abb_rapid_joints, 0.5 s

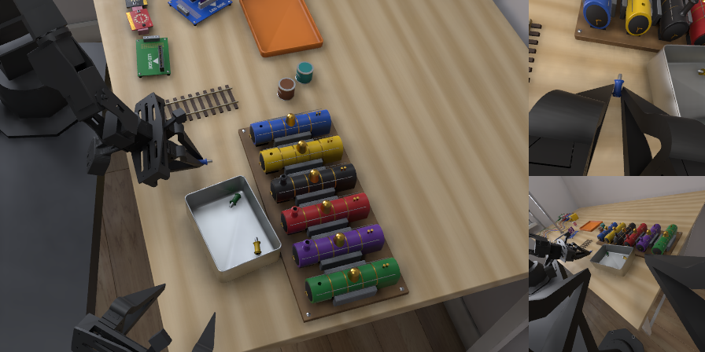R joints 56 -3 121 -16 -8 -161, 334 -54 167, 49 79 -36, 83 -55 -6, 66. L joints 56 -2 132 -56 42 -80, 347 246 34, 65 4 -76, 6 -100 0, 10. Camera 373 -317 836, 9 55 -83, 100 -9 5
T_ROB_R: MoveAbsJ [55.8,-2.9,121.4,-15.5,-7.8,-161.5], vmax, fine, tool0;
T_ROB_R: g_MoveTo 66.0;
T_ROB_L: MoveAbsJ [56.2,-2.2,132.0,-56.1,42.1,-79.9], vmax, fine, tool0;
T_ROB_L: g_MoveTo 10.1;

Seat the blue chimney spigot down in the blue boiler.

T_ROB_L: MoveAbsJ [56.2,-2.5,131.6,-55.3,42.4,-80.4], vmax, fine, tool0;
T_ROB_L: g_MoveTo 5.4;
